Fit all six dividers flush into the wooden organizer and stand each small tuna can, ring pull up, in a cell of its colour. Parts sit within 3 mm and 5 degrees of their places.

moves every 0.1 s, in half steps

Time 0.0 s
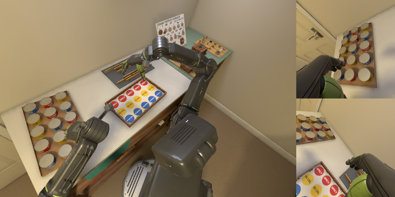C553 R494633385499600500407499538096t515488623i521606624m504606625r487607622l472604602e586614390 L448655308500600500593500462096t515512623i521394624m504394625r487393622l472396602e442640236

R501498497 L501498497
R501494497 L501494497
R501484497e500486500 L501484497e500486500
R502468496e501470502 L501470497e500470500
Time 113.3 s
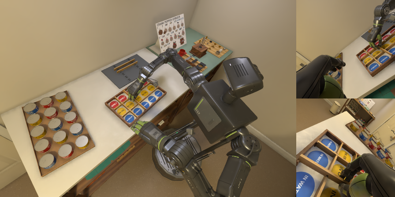C553 R497705398493600495431491428002t515537624i524553625m506554625r490541558l480538555e561663479 L515652313480595522565530430096t515512623i521394624m504394625r487393622l472396602e584658244

hold
hold
hold
R503502501499500498500
R503510501496500498500
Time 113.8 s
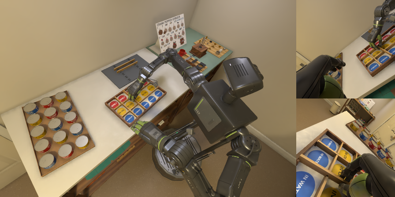C553 R497706398493600495431492428002t515537624i524553625m506554625r490541558l480538555e561663479 L515652313480595522565530430096t515512623i521394624m504394625r487393622l472396602e584658244

R503514501496500498500
R502512499
R502508499
R502504499
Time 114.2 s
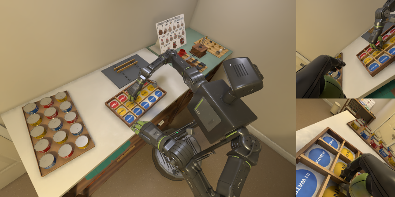C553 R497709398494600493431491428002t515537624i524553625m506554625r490541558l480538555e562664479 L515652313480595522565530430096t515512623i521394624m504394625r487393622l472396602e584658244

hold
R502500499
hold
hold
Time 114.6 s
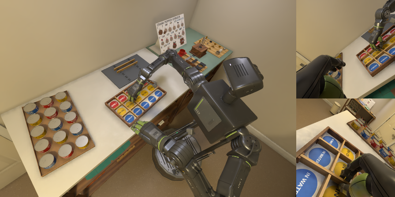C553 R497709398494600493431491428002t515537624i524553625m506554625r490541558l480538556e562664479 L515652313480595522565530430096t515512623i521394624m504394625r487393622l472396602e584658244

Rt501509498i499496499m500496498l500499501
Rt500503499i500499499m500499499l500500501
Rt500499500i500501500m500501500l500501500
Rt500497500i500503500m500503500l500501500
Rt500495500i500505500m500505500
Rt500487500i500515500m500514500r500500503l500500502
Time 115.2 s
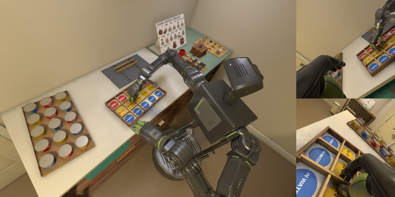C553 R497710398494600493431491428008t515534624i524556625m506557625r490541558l479538556e562664479 L515652313480596522565530430096t515512623i521394624m504394625r487393622l472396602e584658244

Rt500489500i500513500m500512500r500500504l500500503
Rt500490500i500509500l500501503
R504498500t500494500l500500501
Rr500500502l500501501
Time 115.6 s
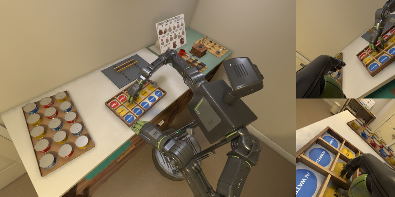C553 R497709398494600493431491428030t515523624i524568625m506568625r490541562l478539559e562665479 L515652313480595522565530430096t515512623i521394624m504394625r487393622l472396602e584658244

Rt500497500
Rr500500502
Rr500500502
Rt501499500
Rt501499501r500500502
Rt501500501
hold
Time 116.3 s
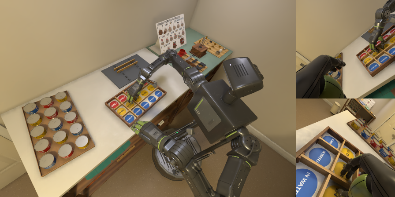C553 R497709398494600493431491428031t515523624i524568625m506569625r490541566l478539559e562665479 L515652313480595522565530430096t515512623i521394624m504394625r487393622l472396602e584658244

R502498499
R502494499e497482499
R502486499t501500500e498478501 Le503498501
R503478498t500502500e500478500 Le503496498
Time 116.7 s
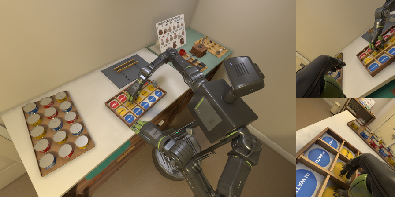C553 R497708398494600494431491428031t516523625i524568625m506569625r490541566l478539559e562662479 L515652313480595522565530430096t515512623i521394624m504394625r487393622l472396602e584658244

R503472498t499503500e500478500 L503500498e505492497
R502468499e500472500 Le507488496
R502462499e499466498 Le509488495
R502458499e500462500 Le510486497
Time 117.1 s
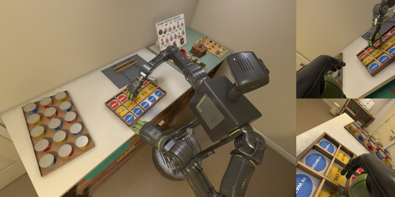C553 R497701398494600493431491428028t515525625i524568625m506569625r490541566l478539559e562656479 L515652313480595522565530430096t515512623i521394624m504394625r487393622l472396602e586655243

R503460498e500458500 L504500500e511484496
R502458499e500456500 Le511482496
R503454501e500454500 Le511482496
R503454501e500458500 Le510482497
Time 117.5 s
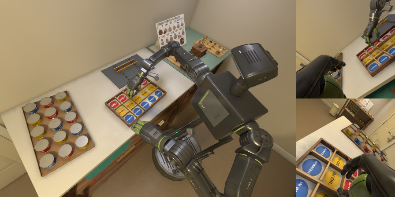C553 R497692398494600493431491428028t515525625i524568625m506569625r490541566l478539559e562647479 L515652313480595522565530430096t515512623i521394624m504394625r487393622l472396602e588652242

R503456498e497462499 Le510484497
R503458498e497466499 Le509486499
R504462500e499462498 Le509484499
R503466501e500460500 Le509480499
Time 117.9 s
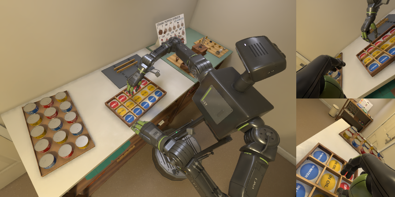C553 R497683398494600493431491428028t515525625i524568625m506569625r490541566l478539559e562639479 L515652313480595522565530430096t515512623i521394624m504394625r487393622l472396602e590648242

R502472499e497466499 L503498498e509484499
R502478499e497476499 Le504490500
R504482500e500484500 L504496500e503492501
R504488500e500490500 L504496500
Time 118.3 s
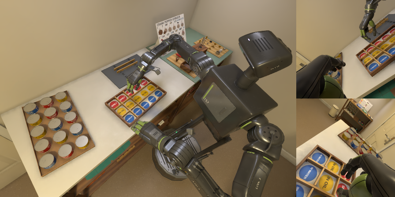C553 R497679398494600493431491428028t515525625i524568625m506569625r490541566l478539559e562634479 L515652313480596522565530430096t515512623i521394624m504394625r487393622l472396602e592646241

Re496492498
hold
hold
hold
hold
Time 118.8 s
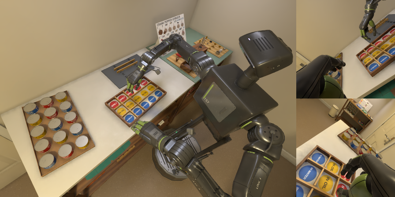C553 R497679398494600493431491428028t515525625i524568625m506569625r490541566l478539559e562634479 L515652313480596522565530430096t515512623i521394624m504394625r487393622l472396602e592645241

R498500517500508500500
R494504538500518500500
R488508560500528500500
R485510574502536499500
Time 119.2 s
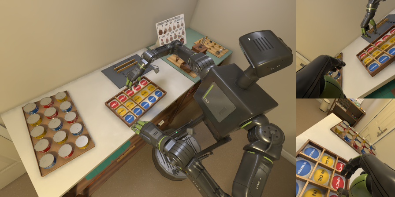C553 R494681407493600494421491439028t515525625i524568625m506569625r490541566l478539559e567645479 L515652313480595522565530430096t515512623i521394624m504394625r487393622l472396602e592645241

R481514587501544497500
R479514595501546497500
R476514599502548499500e533528497
R476514599502548499500
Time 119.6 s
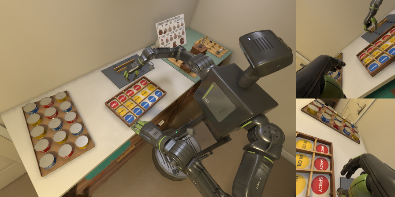C553 R489685428493600496405493470028t515525625i524568625m506569625r490541566l478539559e576655478 L515652313480595522565530430096t515512623i521394624m504394625r487393622l472396602e592645241

R475514597502548499500
R475514597502548499500
R475514597502548499500
R475512597502550499500
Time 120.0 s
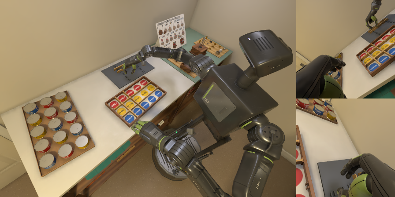C553 R484689449494600499400494505028t515525625i524568625m506569625r490541566l478539559e579659477 L515652313480595522565530430096t515512623i521394624m504394625r487393622l472396602e592645241

R475512597502550499500e493496500
R475514597502548499500e487492501
R475514597502548499500e482490501
R477514596499548498500
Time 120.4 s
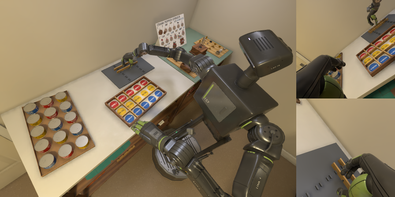C553 R478692470496600501409495540028t515525625i524568625m506569625r490541566l478539559e577659477 L515652313480595522565530430096t515512623i521394624m504394625r487393622l472396602e592645241

R476514595500548500500
R477520592502548499500
R480526581502544499500
R484528565502536499500
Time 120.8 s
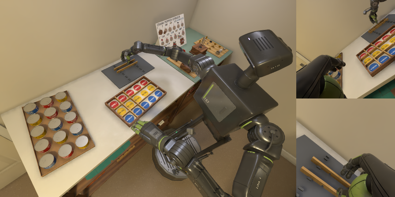C553 R473698489498600502427497568028t515525625i524568625m506569625r490541566l478539559e571656476 L515652313480596522565530430096t515512623i521394624m504394625r487393622l472396602e592645241

R489526545500528500500
R493518532501520502500
R498508517501510502500
hold
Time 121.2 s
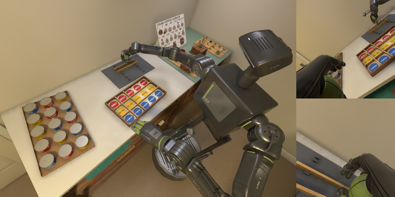C553 R472702495498600502435497576028t515525625i524568625m506569625r490541566l478539559e567656475 L515652313480595522565530430096t515512623i521394624m504394625r487393622l472396602e592645241

hold
hold
hold
R500516496502500499500t500506500i500496500m500496500
R497532495
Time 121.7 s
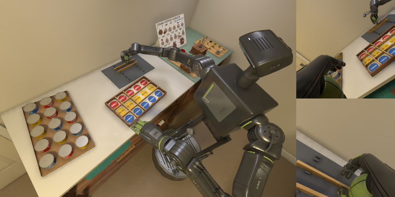C553 R471705494498600503435496576024t515528625i524567625m506567625r490541566l478539559e566657474 L515652313480595522565530430096t515512623i521394624m504394625r487393622l472396602e592645241

R498530497502500499500m500495500
R501516497t500505499i500496500m500495500
R503508498t500505500i500496500m500495500
Ri500496500m500495500
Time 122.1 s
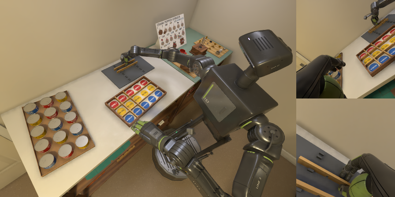C553 R471709494498600504435496576012t515534624i524562625m506561625r490541566l478539559e565659473 L515652313480596522565530430096t515512623i521394624m504394625r487393622l472396602e592645241

R503500498t500503500i500496500m500495500
R503502498t500505500i500496500m500495500
Rt500505500i500496500m500495500
Ri500496500m500498500
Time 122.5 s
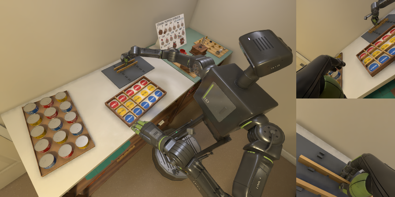C553 R471709494498600504435496576005t515537625i524557625m506556626r490541566l478539559e565659473 L515652313480595522565530430096t515512623i521394624m504394625r487393622l472396602e592645241

Rt500499499i500496500m500500499
R503498501t500499499i499495500
Rt500504499i499499500m500498499
Rt501510498i499499499m500496499r500500499
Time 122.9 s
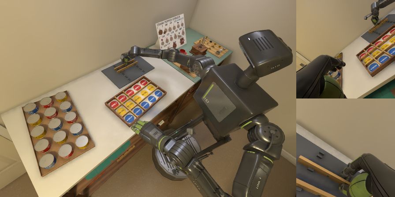C553 R471709494498600504435496576004t515537625i524554626m506556625r490541566l478539559e565659473 L515652313480596522565530430096t515512623i521394624m504394625r487393622l472396602e592645241

Rt501514496i499498498m500495498r500500497l501500497
Rt502515496i499495498m500494498
Rt501513496m499493497r500500497
R502496499r500500497l501500498
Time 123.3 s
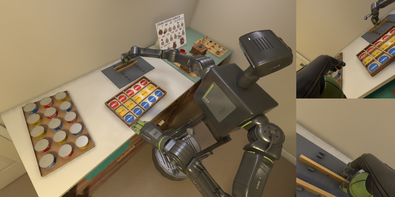C553 R471709494498600504435496576002t515539625i524555625m506556625r491541563l479539557e565659473 L515652313480595522565530430096t515512623i521394624m504394625r487393622l472396602e592645241

Rl502499500
Rm500494497l501499500
hold
Rl501499501
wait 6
R502484499
R502468499e498480508
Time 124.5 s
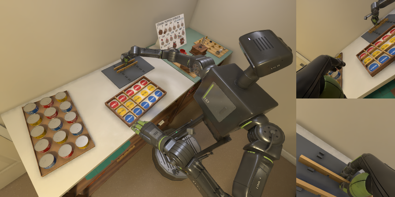C553 R471709494498600504435496576002t514539625i524555625m506556625r491540561l480538557e565659473 L515652313480595522565530430096t515512623i521394624m504394625r487393622l472396602e592645241

R504446495500498500500
R509434488500494500500
R521444460500478500500
R534466434502462499500
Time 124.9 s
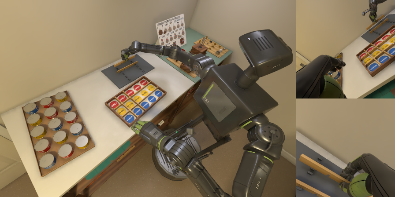C553 R472697490498600504430496571002t515539625i524555625m506556625r491540561l480538557e568654476 L515652313480596522565530430096t515512623i521394624m504394625r487393622l472396602e592645241

R544484419502454499500
R543496415502452499500
R543500415500450500500
R542502416499450498500e540514502
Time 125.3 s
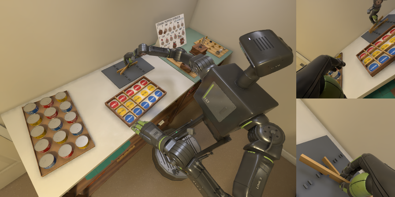C553 R481696473497600504410496543002t515539625i524555625m506556625r491540561l480538557e579660477 L515652313480595522565530430096t515512623i521394624m504394625r487393622l472396602e592645241

R542502416499450498500e537506504
R542502416500452500500
R542500416500452500500
R543502415500452500500
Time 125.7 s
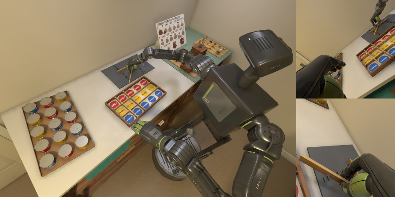C553 R490697455497600503400496508002t515539625i524555625m506556625r491540561l480538557e587662477 L515652313480596522565530430096t515512623i521394624m504394625r487393622l472396602e592645241

R542500416500452500500
R542502416500452500500
R541502414500450500500e504486507
R541502414499450498500
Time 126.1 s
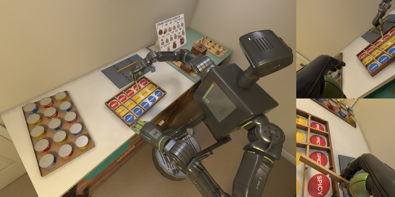C553 R498697437495600502404496472002t515539625i524555625m506556625r491540561l480538557e590661478 L515652313480595522565530430096t515512623i521394624m504394625r487393622l472396602e592645241

R542500416501452497500
R541500419500454500500
R536500426500458500500
R532500435499464498500
